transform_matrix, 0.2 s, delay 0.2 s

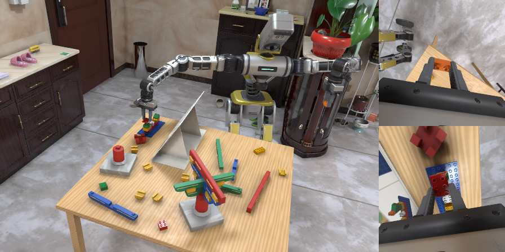R 274 -712 107, 0 0 -100, -41 -91 -1, 31. L 440 240 336, 0 0 -100, 100 4 0, 31. Base. Camera 1804 -601 1011, -85 8 -52, 5 100 7
right matrix: 0.911 -0.412 0.002 0.274 -0.412 -0.911 0.005 -0.712 -0.001 -0.005 -1.000 0.107; gripper: 0.031
left matrix: -0.036 0.999 0.004 0.440 0.999 0.036 0.003 0.240 0.003 0.004 -1.000 0.336; gripper: 0.031
base: 0.000 0.000 0.000

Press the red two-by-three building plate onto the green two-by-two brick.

right matrix: 0.906 -0.423 -0.002 0.271 -0.423 -0.906 0.004 -0.716 -0.003 -0.002 -1.000 0.086; gripper: 0.021
left gripper: 0.021
